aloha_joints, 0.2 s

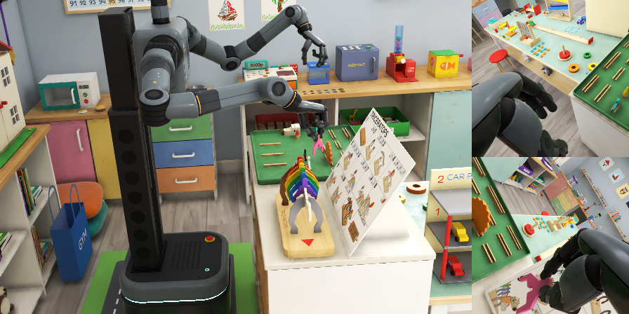R joints -6 74 1 117 60 -44 -1, 565 -409 193, 28 -15 -95, 87 45 18, 0, tips 16 33 123, 24 56 125, 6 45 64, -13 42 57. L joints 39 37 0 91 60 -97 7, 633 275 255, -22 -24 -95, -92 36 12, 42, tips 17 -17 124, 26 -76 125, 6 -76 124, -13 -40 66. Torso joints 635. Base. Camera 343 -1961 814, -2 92 -40, 100 0 -6
[0.682, 0.643, -0.002, 1.585, 1.043, -1.699, 0.120, 0.44, 0.017, -0.017, 0.124, 0.026, -0.076, 0.125, 0.006, -0.076, 0.124, -0.013, -0.040, 0.066, -0.109, 1.298, 0.014, 2.049, 1.050, -0.772, -0.025, 0.00, 0.016, 0.033, 0.123, 0.024, 0.056, 0.125, 0.006, 0.045, 0.064, -0.013, 0.042, 0.057, 0.635, 0.000, 0.000, 0.000]

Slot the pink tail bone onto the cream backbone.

[0.682, 0.643, -0.002, 1.585, 1.042, -1.699, 0.120, 0.44, 0.017, -0.017, 0.124, 0.027, -0.076, 0.125, 0.006, -0.077, 0.124, -0.013, -0.040, 0.066, -0.195, 1.269, 0.091, 2.096, 0.872, -0.841, 0.188, 0.01, 0.019, 0.042, 0.120, 0.023, 0.047, 0.121, 0.006, 0.045, 0.064, -0.013, 0.041, 0.057, 0.635, 0.000, 0.000, 0.000]
